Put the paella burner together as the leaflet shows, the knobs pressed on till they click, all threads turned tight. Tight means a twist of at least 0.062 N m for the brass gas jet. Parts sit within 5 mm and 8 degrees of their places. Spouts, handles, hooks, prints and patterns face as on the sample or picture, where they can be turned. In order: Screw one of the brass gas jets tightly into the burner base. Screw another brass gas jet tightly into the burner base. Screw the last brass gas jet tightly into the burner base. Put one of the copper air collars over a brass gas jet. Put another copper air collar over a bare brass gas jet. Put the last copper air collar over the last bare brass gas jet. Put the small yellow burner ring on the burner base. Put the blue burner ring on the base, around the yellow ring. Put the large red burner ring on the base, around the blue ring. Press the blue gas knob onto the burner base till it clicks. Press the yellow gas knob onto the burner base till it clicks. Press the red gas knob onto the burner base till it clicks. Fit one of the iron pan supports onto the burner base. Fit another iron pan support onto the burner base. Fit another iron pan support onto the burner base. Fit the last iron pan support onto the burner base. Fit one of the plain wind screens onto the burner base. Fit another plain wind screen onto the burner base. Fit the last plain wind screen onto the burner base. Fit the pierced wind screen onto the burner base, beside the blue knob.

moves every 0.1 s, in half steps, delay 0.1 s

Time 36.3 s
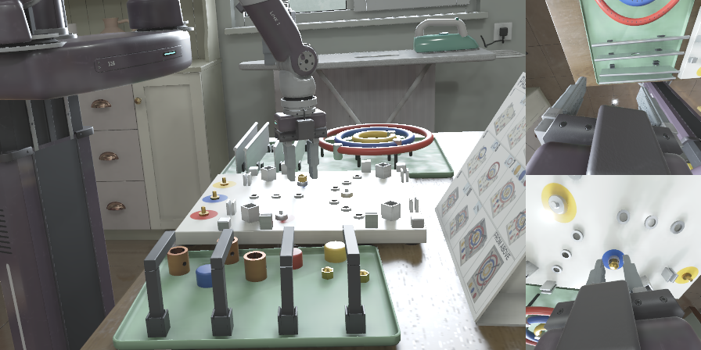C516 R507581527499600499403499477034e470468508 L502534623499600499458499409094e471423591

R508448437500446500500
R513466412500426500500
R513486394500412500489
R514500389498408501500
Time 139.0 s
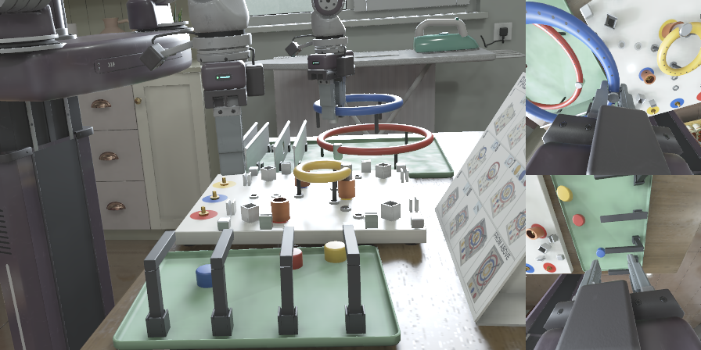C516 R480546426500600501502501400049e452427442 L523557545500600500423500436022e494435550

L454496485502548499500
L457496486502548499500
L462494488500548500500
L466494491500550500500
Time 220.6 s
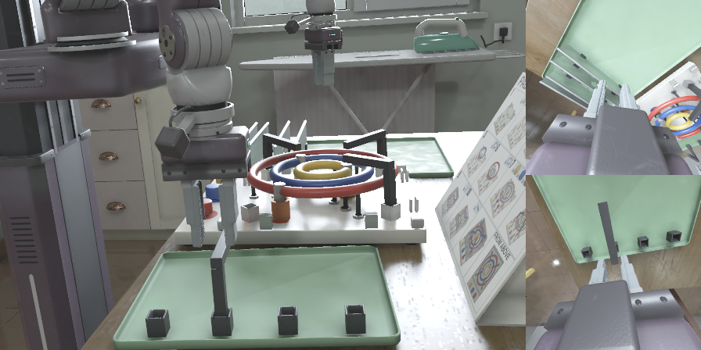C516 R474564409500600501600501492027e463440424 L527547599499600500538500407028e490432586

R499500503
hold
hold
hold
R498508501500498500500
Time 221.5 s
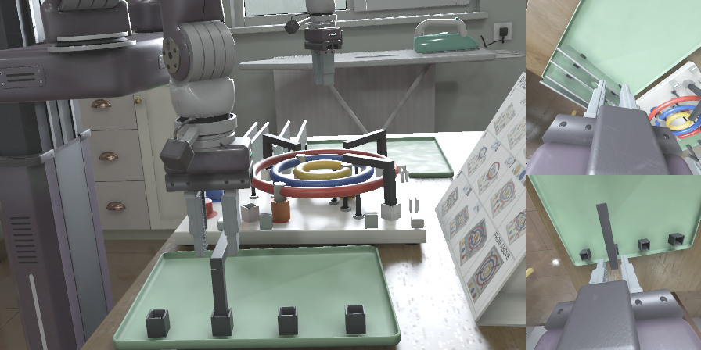C516 R475569409499600501600501493027e465445422 L527547599499600500538500407028e490432586

R496522502
R498512501
hold
hold
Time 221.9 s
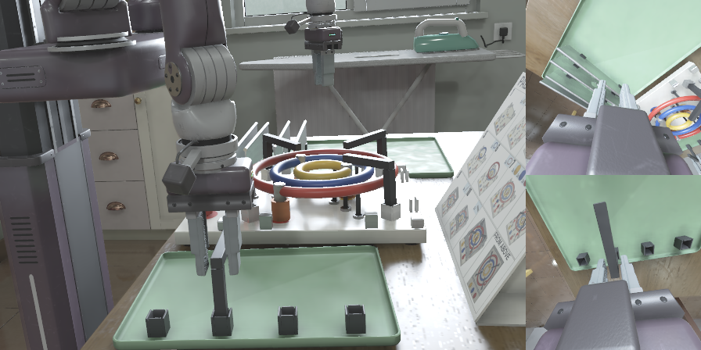C516 R475574409499600501600501493027e466448421 L527547599499600500538500407028e490432586

R498498501499500498472
hold
hold
R498498501
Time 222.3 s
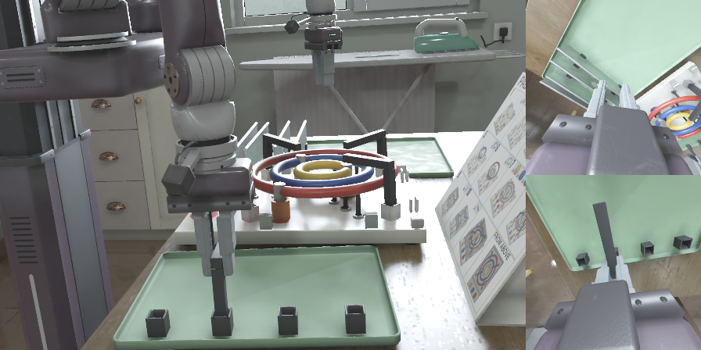C516 R475574409500600501600500493013e466448421 L527547599499600500538500407028e490432586

hold
hold
R498482501
R498462501
R498436501
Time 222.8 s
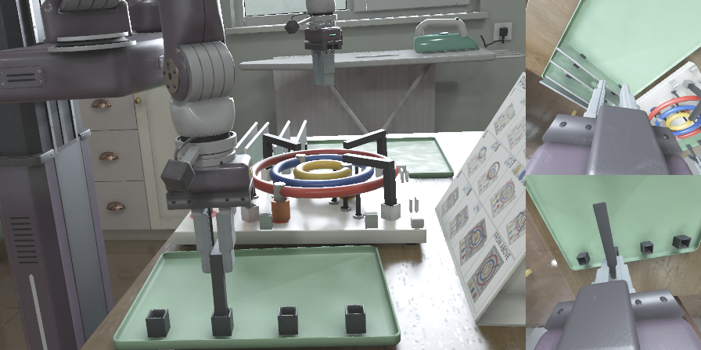C516 R475570409500600500600500493013e465445422 L527547599499600500538500407028e490432586

R498420505500502500500
R502418530500510500500
R506428560500518500500
R509456583500526500500
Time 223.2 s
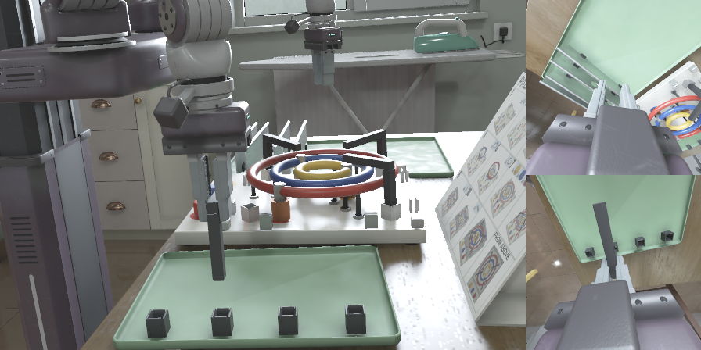C516 R475554416500600499599500486013e462430432 L527547599499600500538500407028e490432586

R511482600502532499500
R512498606502534499500
R511504604503534501500
R511504607503534501500e522502569 Le500498500
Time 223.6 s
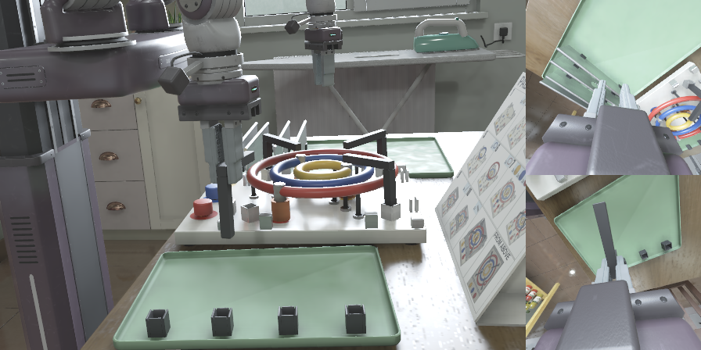C516 R478553437500600499592500462013e467427446 L527547599499600500538500407028e490432586

R511504607502534499500
R510502610502534499500
R511502607502532499500
R511504604501534502500
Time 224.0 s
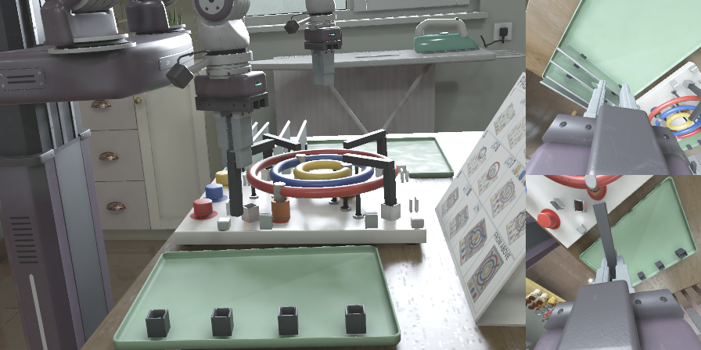C516 R480554460500600499580499440013e474427462 L527547599499600500538500407028e490432586

R513502604503534501500
R512504597505530497500
R511506582507526496500
R508510554507518496500
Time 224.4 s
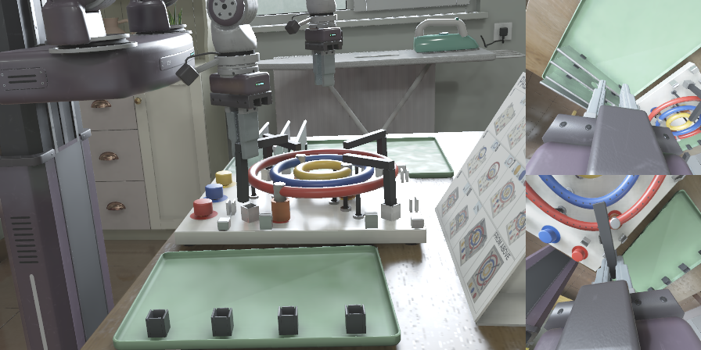C516 R482556480501600500564500423013e472430479 L527547600499600500538500407028e490432586

R506514533505510497500
R504508516
R500502504502502499500
hold
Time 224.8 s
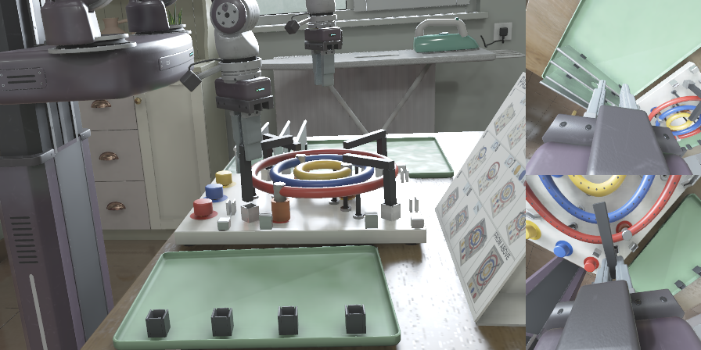C516 R483559485502600502560501420013e469433481 L527547599499600500538500407028e490432586

R497496499
hold
R499502498
R501508497
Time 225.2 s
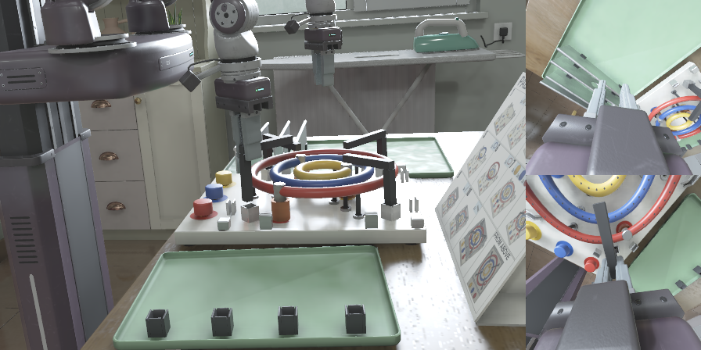C516 R483559485502600502560501420013e469433481 L527547599499600500538500407028e490432586

R501516497
R499522498
R499522498
R497520499
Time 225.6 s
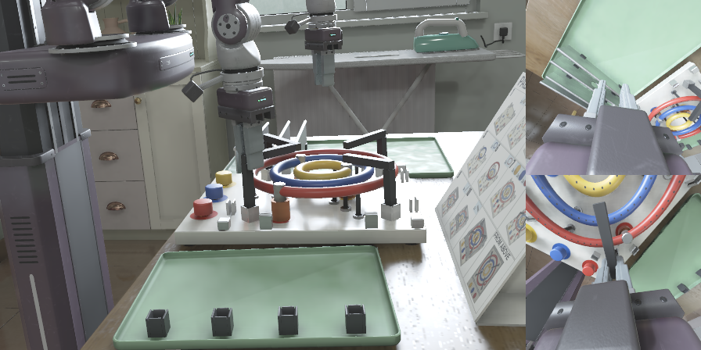C516 R484564484502600502560501420013e470438481 L527547599499600500538500407028e490432586

R497516499
R497510499
R497504499
hold
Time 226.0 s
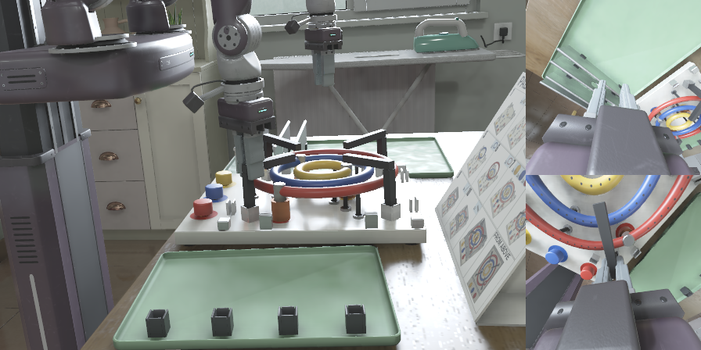C516 R484567485502600502560501420013e469441481 L527547599499600500538500407028e490432586

hold
hold
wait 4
R496500497500502500519 L490494498500496500500
R496498497 L480492497500490500500
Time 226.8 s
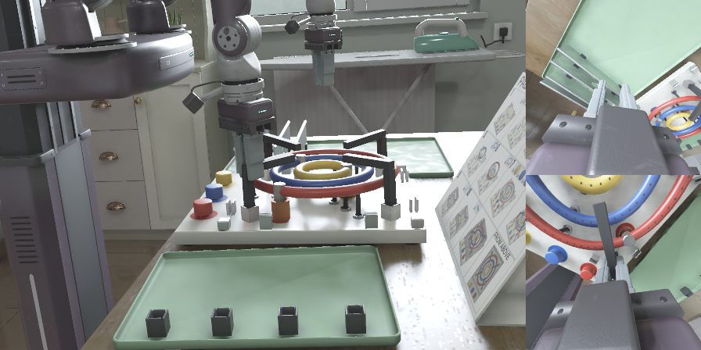C516 R484567485502600502560501420013e469441481 L527546599499600500539500408028e489432586

R496484497 L467498492499480498500
R498466496500500500540 L457506491501474497494
R499446489500500500540 L450514490502468499500
R497432477498502501531 L444518488500466500493
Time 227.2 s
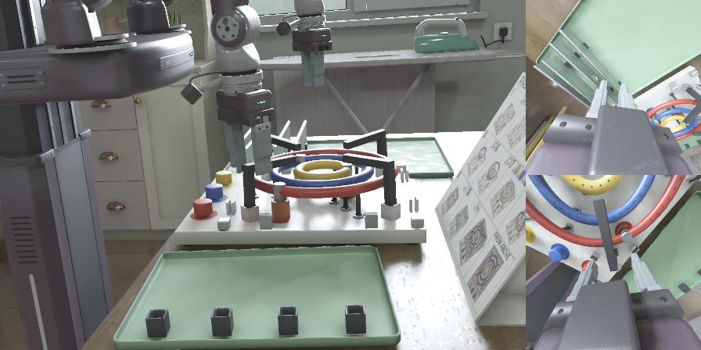C516 R483560484502600503559501420072e469434480 L518548598500600500556500417022e486430585

R495436446496506502500 L443522489500466500500
R492454419496510505500 L443524489500464500500
R492472403497512504500 L442524487500464500500
R490486397498512501500 L442524487500466500500
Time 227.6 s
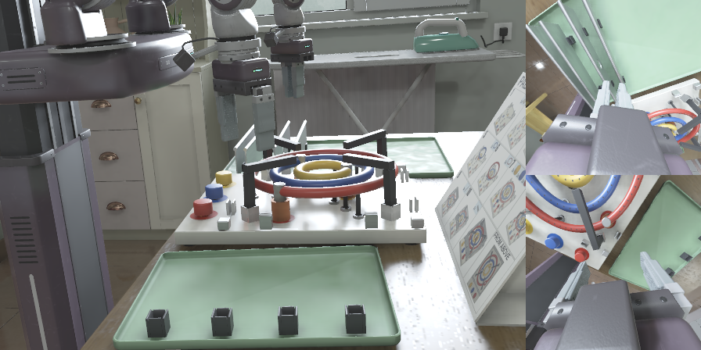C516 R483549468500600501554501416094e471423469 L506553595500600500576500435016e483430586

R489492396498512501500 L442526487500466500500
R487492396498512501500 L441526490500464500500
R487494396498512501500e504498455 L442528492500464500500e488520506
R487494396496512502500e498502461 L444530491498466501500e481524503
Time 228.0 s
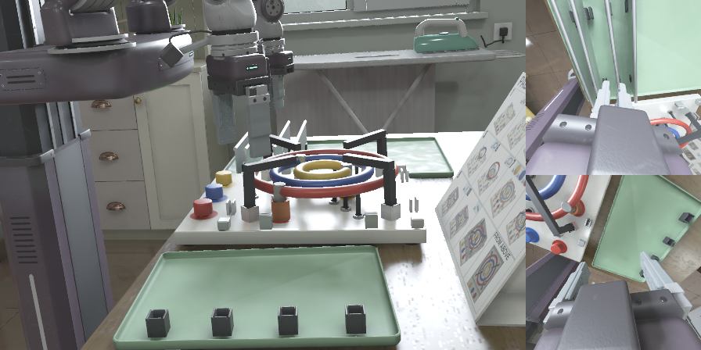C516 R482547447500600501547501412094e468421453 L493560593500600500591500458016e482433588

R487492401498512501500e487498432 L447530489498468501500e472528499
R490490411500510500500e497496459 L452530491501472502500e465530493
R493498429498508501500e491504457 L463528494501480502500e469530493
R493504456498506501500e499506480 L476524497501488502500e478524493
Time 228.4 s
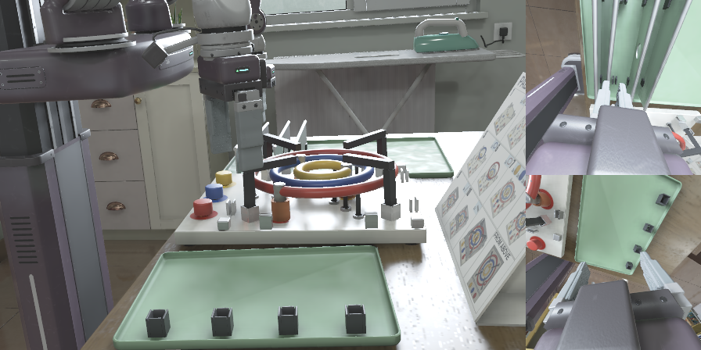C516 R481546428499600501540501408094e466421441 L484567591499600500597501477016e475440587

R498502479 L488512499500494500500e489514497
Le496504497
hold
hold
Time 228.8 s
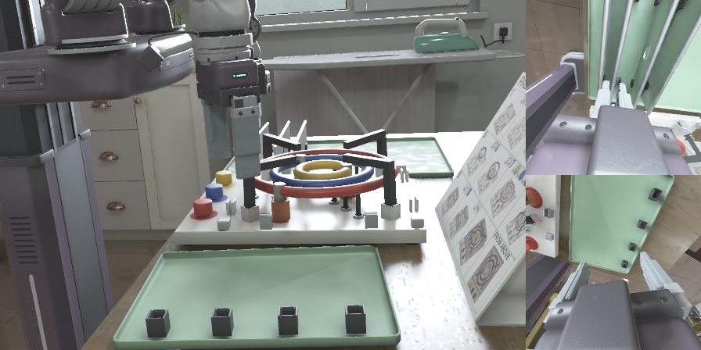C516 R481546426499600501539501408094e465422439 L482568591499600500598501480016e474442586

hold
hold
L500500500
L502500499
hold
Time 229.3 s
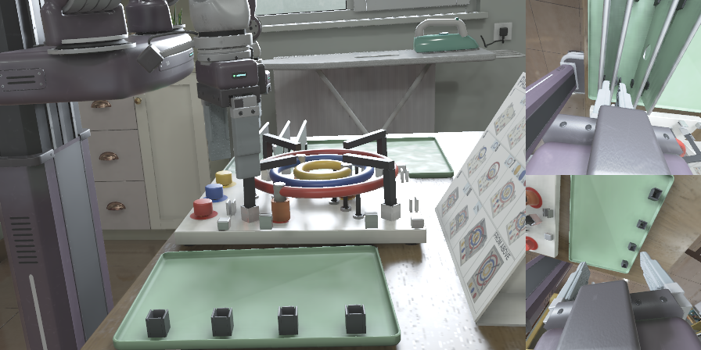C516 R480546425499600500539501408094e465422439 L482568591499600500598501480016e474442586

hold
hold
Re507498492 L500502513
L503506528
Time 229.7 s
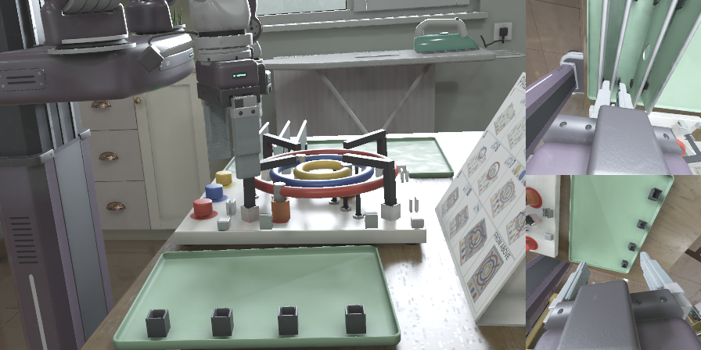C516 R480546425499600501539501408094e466422439 L483569592499600500598501480016e475442587

L507512544
L509516552
L506522546
L505528536
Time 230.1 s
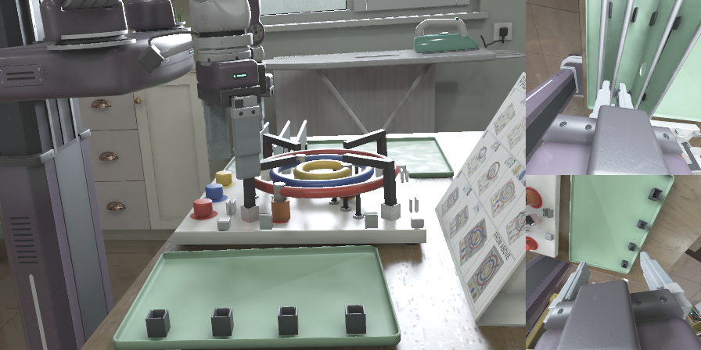C516 R481546426499600500539501408094e466422438 L484573601499600499598501480016e477446596

L503528519
L501524506
L500512500
hold
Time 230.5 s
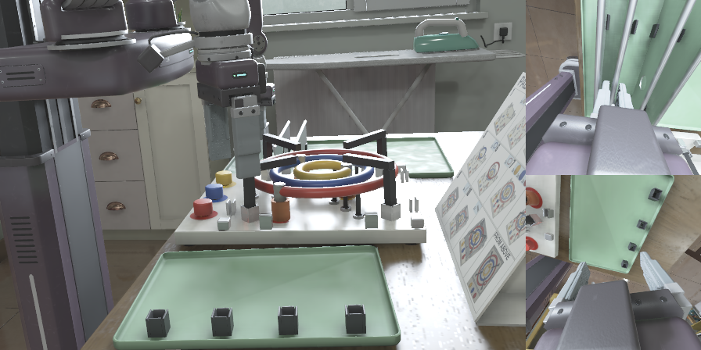C516 R481546426499600500539501408094e466422438 L485578603499600499598501480016e479451599

hold
L498498501
hold
L498500501500500500484
hold
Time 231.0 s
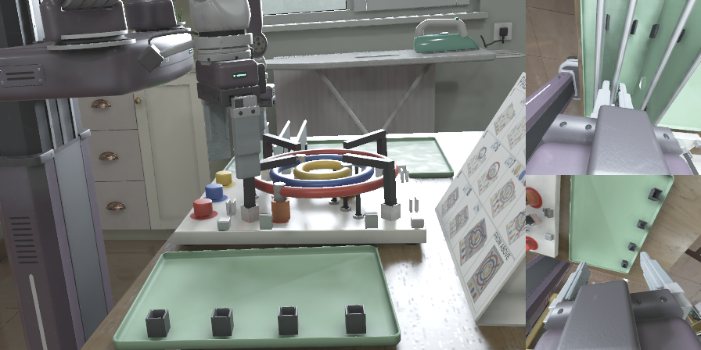C516 R480546426499600500539501408094e466422438 L485578604499600500598501480016e478451599

hold
hold
hold
hold
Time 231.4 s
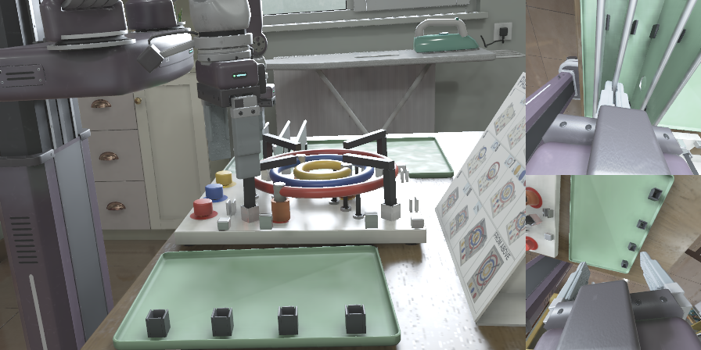C516 R480546426499600500539501408094e466422438 L485578604499600500598501480008e478451598

L497482499
L497462499
L500436500
Re498500501 L499412498e478422480
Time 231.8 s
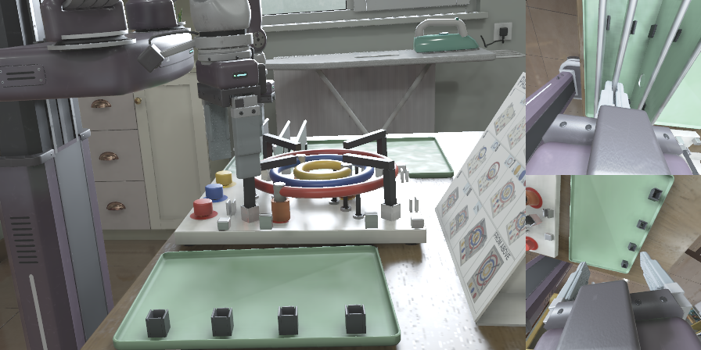C516 R481546426499600500539501408094e466422438 L485573603499600500598501480008e476444597

L502400490500502500500
L504400478500506500500
Re498500501 L511414452500514500500e471428443
Re496500502 L520430426500524500500e490438442
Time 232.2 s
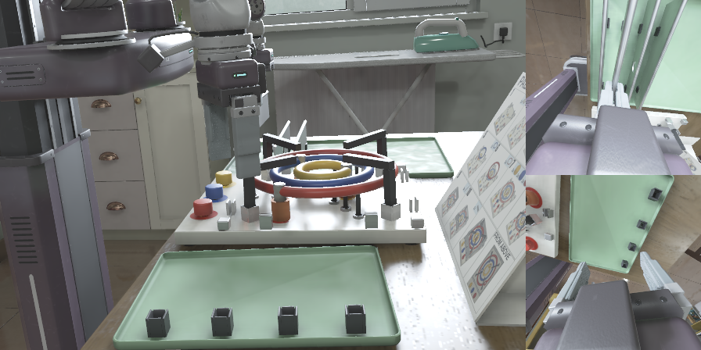C516 R480546426499600500539501408094e466422439 L486552600500600501597500477008e468426586

Re496500502 L525454408498530501500e505458441
L525474397497532499500e506476438
L527486391497534499500
L525490392496536500500
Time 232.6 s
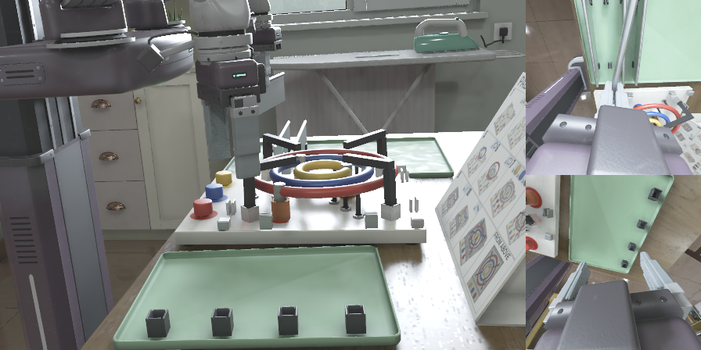C516 R481546425499600500539501408094e466422439 L491543580500600502590501456008e469419573

L525492392496536500500
L524494391497536499500
L522494390497534499500
L522492390496534500500
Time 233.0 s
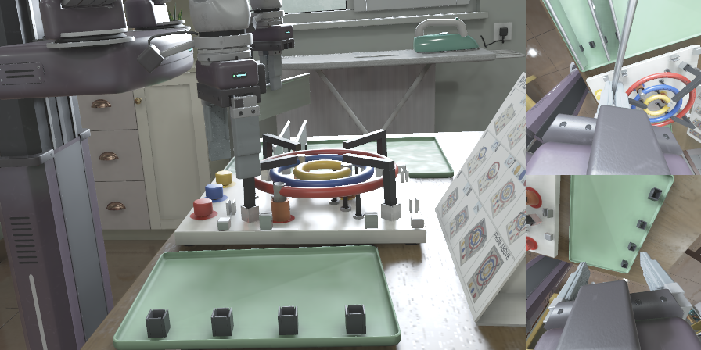C516 R481546425499600500539501408094e466422439 L497542557500600502575501434008e471419560

L519490389496536502500
L518492391498536501500
L517492390497536499500
L516492392497536499500
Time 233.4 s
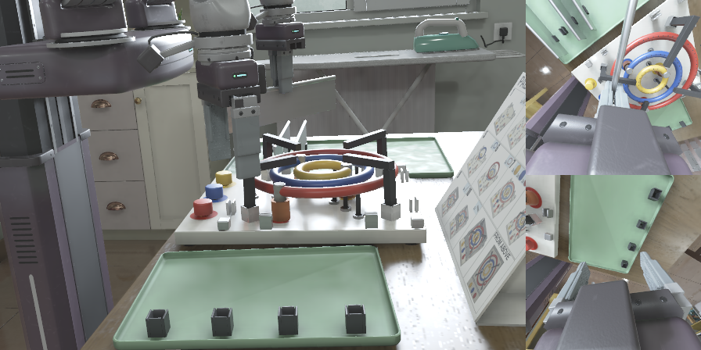C516 R481546425499600500539501408094e466422439 L502540534500600502555502417008e473421547

L515492391497536499500
L514490392497536499500
L513490390497536499500
L511492391498536501500
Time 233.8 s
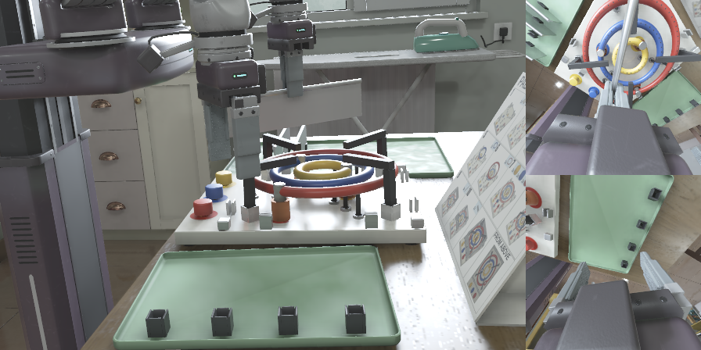C516 R481546425499600500539501408094e466422439 L505539510500600501531501405008e474425535

L509492392498536501500
L510494393497536499500
L508504394497536499500
L507520397497534499500
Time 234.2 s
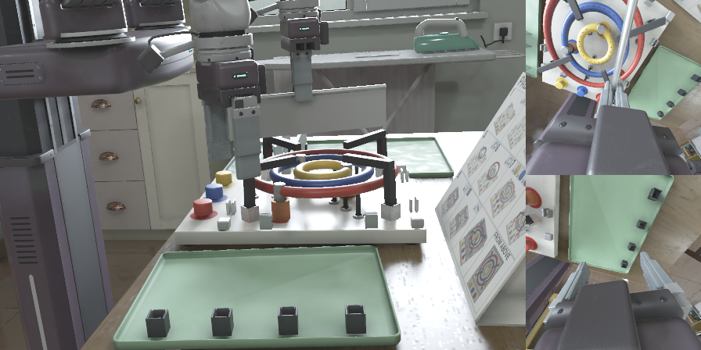C516 R481546425499600500539501408094e466422439 L508538486500600501504501400008e476433523

R498498501 L506550416498528501500
L503576440498520501500
L500588466497510499500
L500588487497504499500
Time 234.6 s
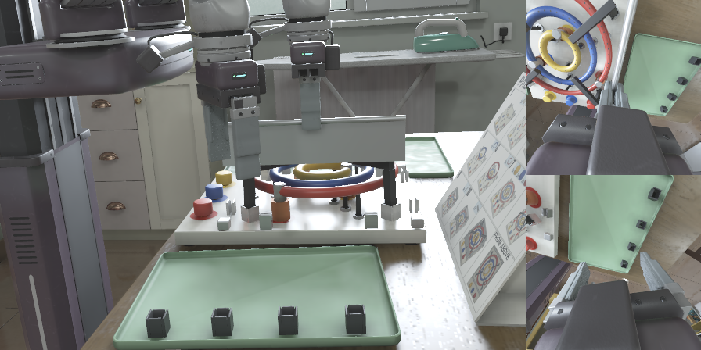C516 R481546425499600500539501408094e466422439 L509550470499600502486501401008e479449512

L499570498
L499548503
L499522503
L496506502
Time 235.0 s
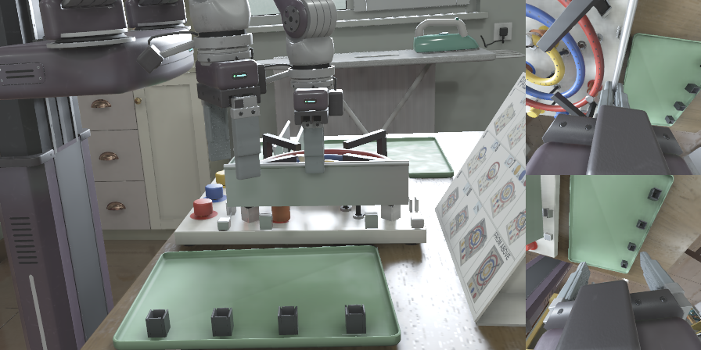C516 R480546425499600500539501408094e466422439 L509564469499600501485501401008e481458509

hold
hold
L499498503
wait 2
L500498504
hold
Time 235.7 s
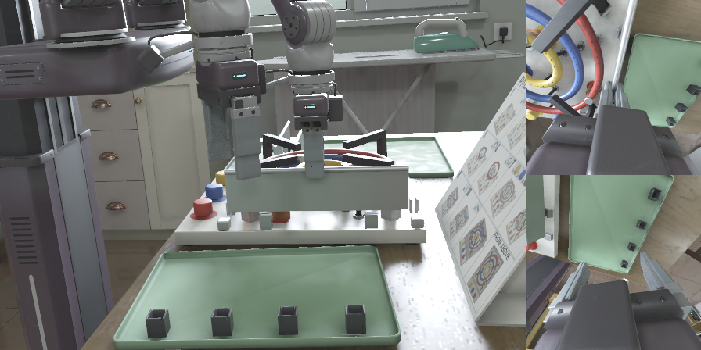C516 R480546425499600501539501408094e466422439 L509565469499600501485500401008e481458509

hold
hold
L499500503
L501506502
L501514502
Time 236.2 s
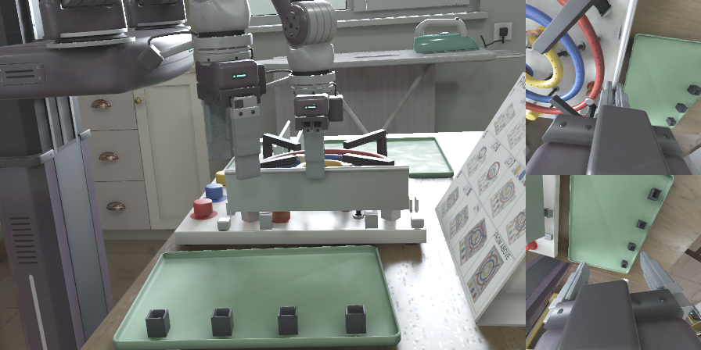C516 R480546425499600501539501408094e466422439 L510565470499600501485501401008e481458509

L499520503
L499520503
L498518501
L498516501
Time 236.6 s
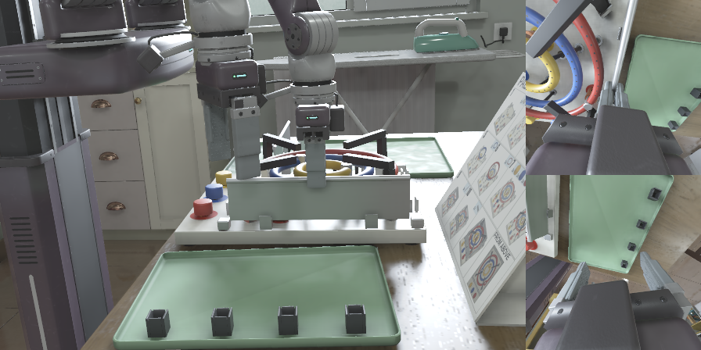C516 R480546425499600500539501408094e466422439 L510570470499600501485501401008e482462508

L499512503
L499506503
hold
hold
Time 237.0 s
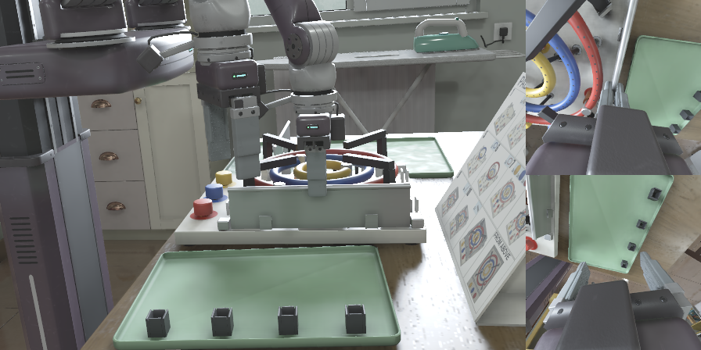C516 R480546425499600500539501408094e466422439 L510572470500600501485501401008e482464508

L496500502500500500510
hold
hold
hold
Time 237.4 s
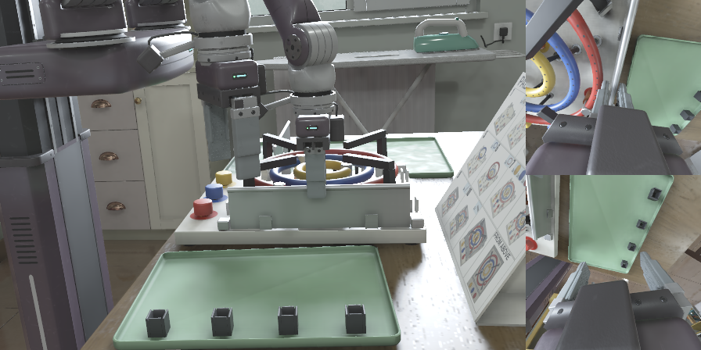C516 R480546425499600501539501408094e466422439 L510572470500600501485501401018e482464508

L499488503
L499472503
L500450504
L497426508500498500500
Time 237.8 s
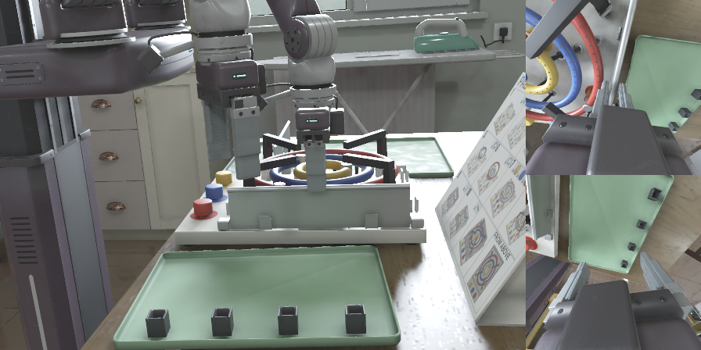C516 R480546425499600501539501408094e466422439 L510567470500600501485500401018e481459509

L496424531500492500500
L496440565500480500500
L494466593500472500500
L493490607500468500500
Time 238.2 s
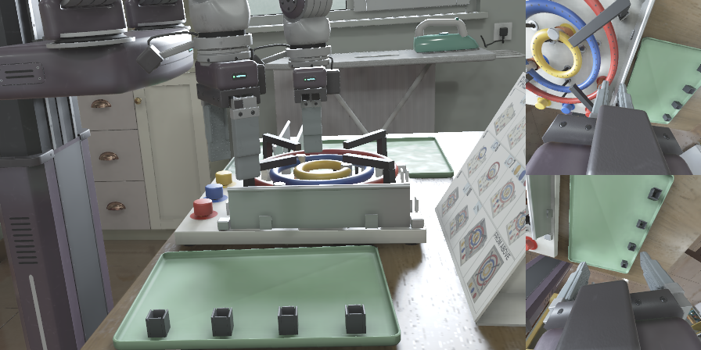C516 R480546425499600501539501408094e466422439 L509554482500600500498500400018e480444518

L489504609500468500500
L489508609503468501500
L487508610503468501503
L486508611502468499500
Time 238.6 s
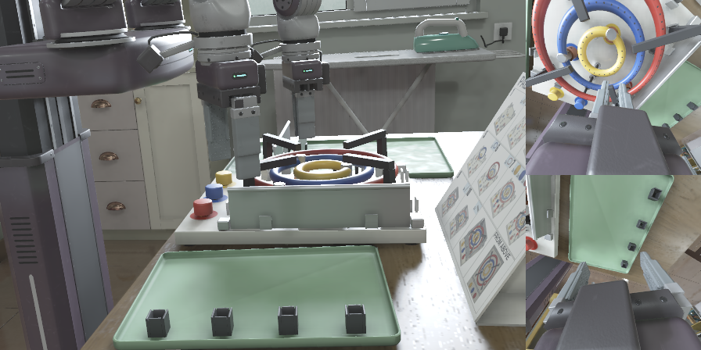C516 R481546425499600501539501408094e466422439 L507555505500600500522499402021e481437529

L486508611502466499500
L484508612501466502500
L481508611501468502500
L480508609502468499500
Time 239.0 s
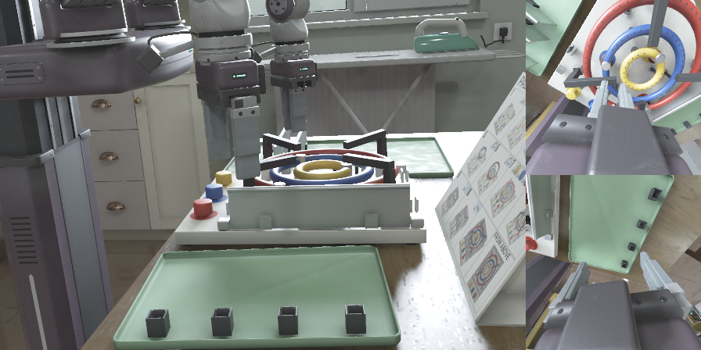C516 R480546425499600501539501408094e466422439 L504557528500600499545499411021e483434541

L480508609502468499503
L478508610503468501500
L477508611503468501500
L477508611502468499500e499504577
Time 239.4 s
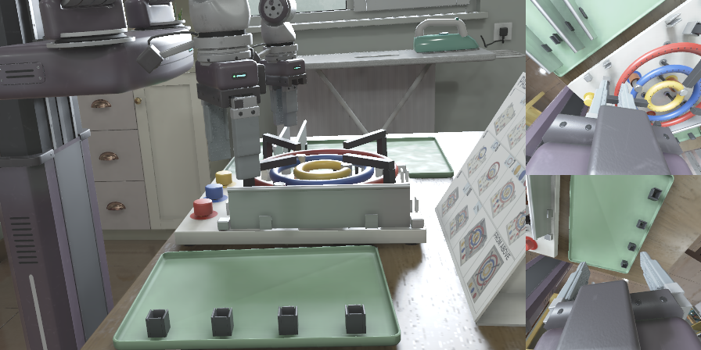C516 R480546425499600501539501408094e466422439 L500559551500600500565500424024e486433555

Re501500497 L474508610502468499500e477508582
Re503498496 L471506610500470500500e461510581
Re505500497 L471506610501470502500e461510581
L471506610503468501500
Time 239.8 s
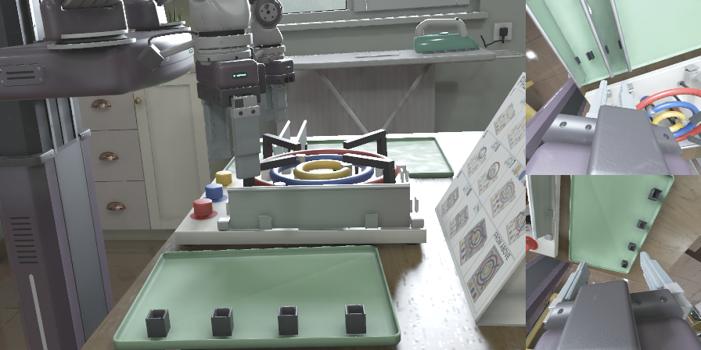C516 R480546425499600501539501408094e466422438 L494561574500600499581500441024e480435573

L471506610503468501500
L468508609500468500500
L468506607502470499500
L466508608502470499500
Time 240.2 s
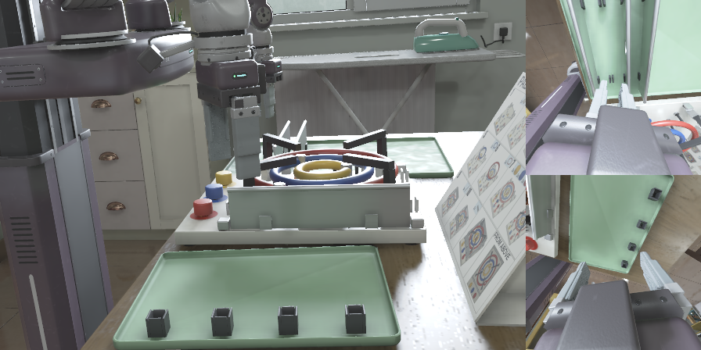C516 R481546425499600501539501408094e466422438 L488562597500600500592500461024e476436590

Re500498500 L463512603501470502500e467520567
L467518596501472502500
L470524576501478502500
L480528549503486501500
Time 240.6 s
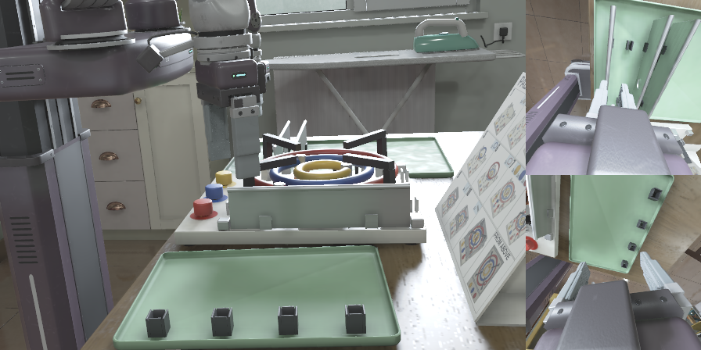C516 R480546425499600500539501408094e466422438 L481566616500600499598500480024e470441604

L490522523503494501500
L495510507
hold
hold
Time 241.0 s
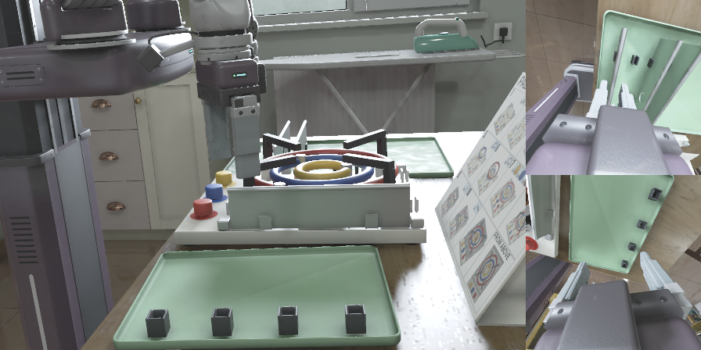C516 R480546425499600500539501408094e466422438 L480569619499600499599500483024e470444607

hold
hold
hold
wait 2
L499508498
